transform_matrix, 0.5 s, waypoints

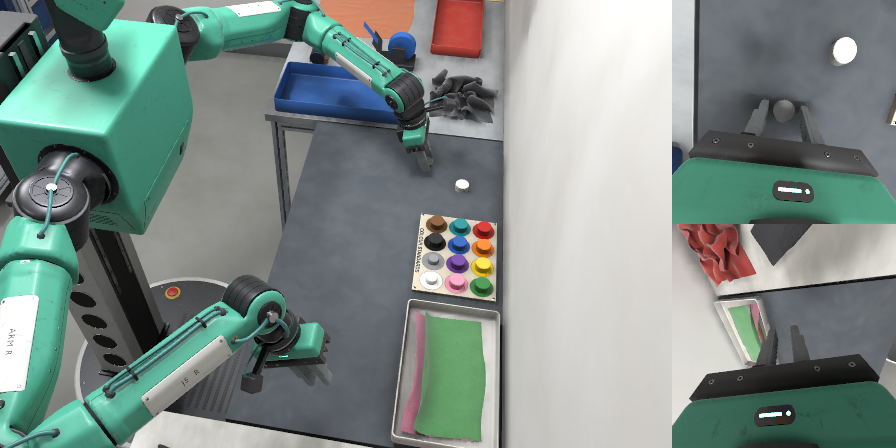R 512 -338 152, 42 0 -91, -91 -1 -42, 20. L 639 363 20, 34 -1 -94, 0 -100 1, 44. Base. Camera 637 -818 1092, -13 65 -75, 98 19 0
right matrix: 0.012 -0.905 0.424 0.512 -1.000 -0.011 0.004 -0.338 0.001 -0.424 -0.906 0.152; gripper: 0.020
left matrix: 0.940 0.001 0.340 0.639 0.003 -1.000 -0.005 0.363 0.340 0.006 -0.940 0.020; gripper: 0.044
base: 0.000 0.000 0.000

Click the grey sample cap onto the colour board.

right matrix: 0.012 -0.905 0.424 0.512 -1.000 -0.011 0.005 -0.339 0.000 -0.425 -0.905 0.151
left matrix: 0.940 0.004 0.341 0.639 0.004 -1.000 0.002 0.363 0.341 -0.001 -0.940 0.016; gripper: 0.037
